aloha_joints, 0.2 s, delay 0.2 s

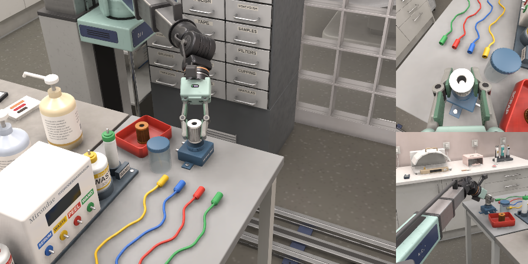R joints 40 93 123 123 -31 -46 -140, 665 -622 79, 32 -75 -58, -92 -39 -1, 31. Torso joints 546. Camera 1161 -1504 812, -39 71 -59, 89 46 -4
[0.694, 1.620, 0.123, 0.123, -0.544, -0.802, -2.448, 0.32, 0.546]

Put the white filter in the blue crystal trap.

[0.694, 1.606, 0.123, 0.123, -0.553, -0.789, -2.437, 0.22, 0.546]
